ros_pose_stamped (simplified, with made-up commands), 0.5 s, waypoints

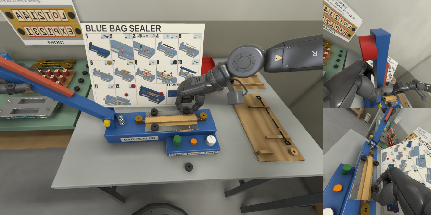R 455 -115 81, 0 0 -100, 34 94 0, 9, tips 11 30 124, 17 64 125, 6 45 63, -10 42 56, -22 41 51. L 432 269 243, -3 -99 -17, -100 3 0, 16, tips 16 -24 124, 15 -66 126, 6 -45 62, -10 -43 55, -22 -41 51. Base. Head -4 40. Camera 166 -5 447, 64 -6 -77, -7 -100 1
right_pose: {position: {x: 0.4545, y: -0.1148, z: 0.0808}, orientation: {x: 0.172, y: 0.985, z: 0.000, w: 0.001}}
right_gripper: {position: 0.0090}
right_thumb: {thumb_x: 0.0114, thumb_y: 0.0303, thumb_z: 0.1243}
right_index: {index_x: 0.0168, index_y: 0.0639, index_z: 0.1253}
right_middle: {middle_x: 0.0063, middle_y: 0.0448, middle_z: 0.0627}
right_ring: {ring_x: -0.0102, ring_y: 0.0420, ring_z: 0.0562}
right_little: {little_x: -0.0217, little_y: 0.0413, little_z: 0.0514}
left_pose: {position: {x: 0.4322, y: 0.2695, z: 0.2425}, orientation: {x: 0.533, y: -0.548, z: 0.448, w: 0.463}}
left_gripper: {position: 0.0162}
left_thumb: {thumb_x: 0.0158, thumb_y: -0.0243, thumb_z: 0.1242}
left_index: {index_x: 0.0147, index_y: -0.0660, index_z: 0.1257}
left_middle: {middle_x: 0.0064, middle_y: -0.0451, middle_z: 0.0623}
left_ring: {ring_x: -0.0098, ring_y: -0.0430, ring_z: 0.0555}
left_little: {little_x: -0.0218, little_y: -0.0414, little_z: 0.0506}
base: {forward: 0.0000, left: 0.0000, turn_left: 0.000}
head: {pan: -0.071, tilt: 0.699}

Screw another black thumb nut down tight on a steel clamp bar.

right_pose: {position: {x: 0.4456, y: -0.1135, z: 0.1037}, orientation: {x: 0.057, y: 0.998, z: -0.001, w: 0.000}}
right_gripper: {position: 0.0150}
right_thumb: {thumb_x: 0.0112, thumb_y: 0.0248, thumb_z: 0.1245}
right_index: {index_x: 0.0167, index_y: 0.0693, index_z: 0.1256}
right_middle: {middle_x: 0.0063, middle_y: 0.0448, middle_z: 0.0626}
right_ring: {ring_x: -0.0102, ring_y: 0.0410, ring_z: 0.0568}
right_little: {little_x: -0.0210, little_y: 0.0405, little_z: 0.0520}
left_pose: {position: {x: 0.4321, y: 0.2695, z: 0.2430}, orientation: {x: 0.533, y: -0.548, z: 0.448, w: 0.463}}
left_gripper: {position: 0.0011}
left_thumb: {thumb_x: 0.0179, thumb_y: -0.0393, thumb_z: 0.1212}
left_index: {index_x: 0.0168, index_y: -0.0508, index_z: 0.1216}
left_middle: {middle_x: 0.0064, middle_y: -0.0452, middle_z: 0.0623}
left_ring: {ring_x: -0.0099, ring_y: -0.0432, ring_z: 0.0551}
left_little: {little_x: -0.0214, little_y: -0.0414, little_z: 0.0506}
base: {forward: 0.0001, left: -0.0001, turn_left: 0.000}
